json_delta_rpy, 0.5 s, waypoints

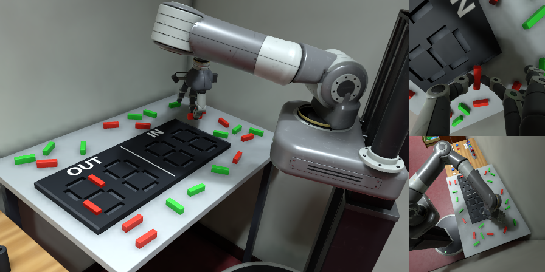R 471 -284 877, 3 -5 -100, 59 -81 6, 10, tips 0 -17 176, 30 106 171, 0 17 178, -30 108 170. Camera 154 883 1439, 20 -86 -48, -95 -28 11

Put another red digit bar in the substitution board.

{"arm": {"position": {"x": 8.6, "y": 120.3, "z": 1.3}, "rotation": {"roll": 0.4, "pitch": 0.1, "yaw": 7.8}, "grip": 0.00, "thumb": {"thumb_x": 0.0, "thumb_y": 10.8, "thumb_z": -3.9}, "index": {"index_x": 0.0, "index_y": -7.2, "index_z": 3.7}, "middle": {"middle_x": 0.0, "middle_y": -16.8, "middle_z": -7.4}, "ring": {"ring_x": 0.0, "ring_y": -2.7, "ring_z": 1.4}}}
